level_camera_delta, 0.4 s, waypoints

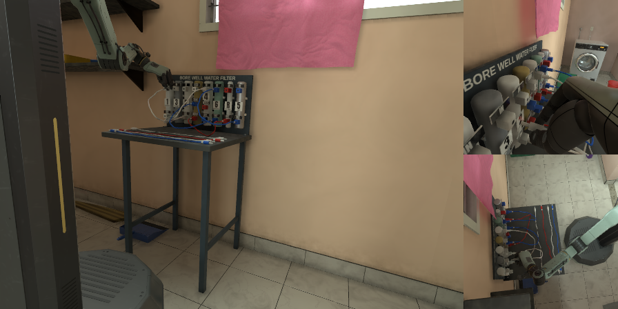R -375 -83 1499, 29 84 46, 91 -8 -41, 0, tips 20 43 148, 22 68 150, 8 54 76, -13 52 68. Base. Camera 887, 1 20 98, 100 -5 0

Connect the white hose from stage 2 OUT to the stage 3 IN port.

R501500503500499500500t502519494i503482493m500500500r500500500 B500500500
